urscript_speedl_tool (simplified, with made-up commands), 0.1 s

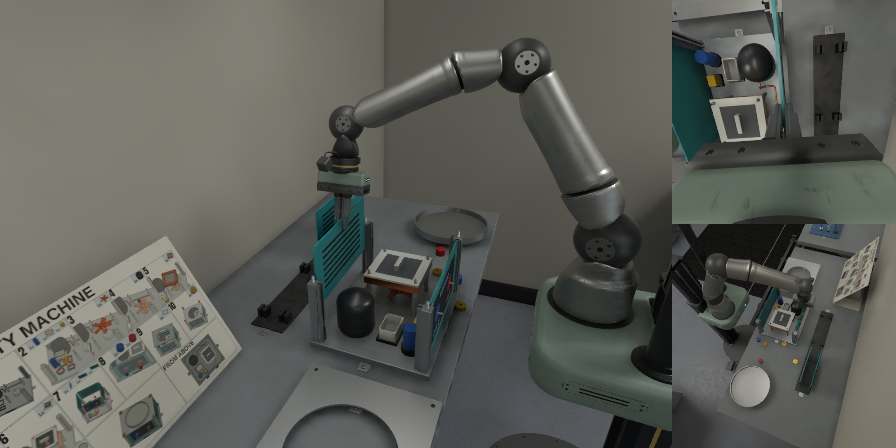R -7 435 882, -9 98 -19, -91 0 42, 4. Base. Camera 671, -2 44 90, 100 5 0

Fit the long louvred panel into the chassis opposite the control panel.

speedl(in_tool([-0.036, 0.000, 0.178, 0.00, 0.00, 0.00]), a=5)
rq_move(255)
set_base([0.000, 0.000, 0.00])
